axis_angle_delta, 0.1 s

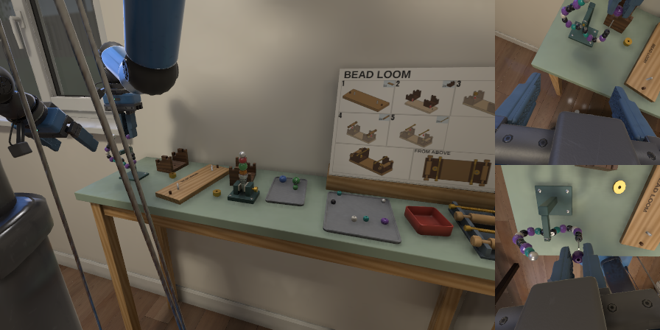R 522 38 993, 0 0 -100, -24 -97 0, 17. L 372 127 1008, 67 -15 -73, -22 -98 0, 94. Base. Camera -312 -246 1197, 92 -10 -37, -11 -99 -2

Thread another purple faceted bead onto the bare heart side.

right position: -0.1 0.0 -1.2; gripper: 0.0
left position: 0.0 0.0 0.0
base: 0.0 0.0 0.0
